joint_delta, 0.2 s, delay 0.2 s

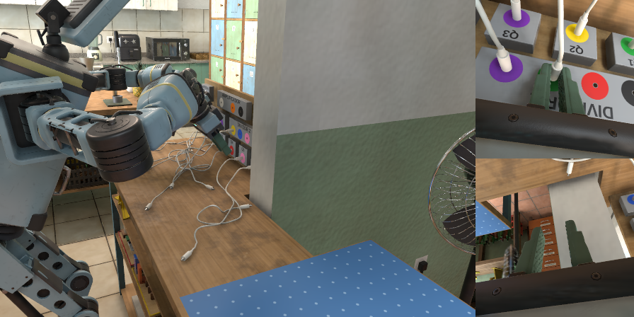R joints 120 75 -81 131 71 -80 57, 479 -330 236, 57 0 -82, 1 100 0, 28. L joints 111 40 -83 77 66 -67 40, 705 285 155, 53 0 -85, 0 100 0, 12. Torso joints 422. Base. Camera 64 -1217 568, 43 83 -35, 89 -45 3

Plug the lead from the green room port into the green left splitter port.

R498496498493499502497500 L498479503459496517483489
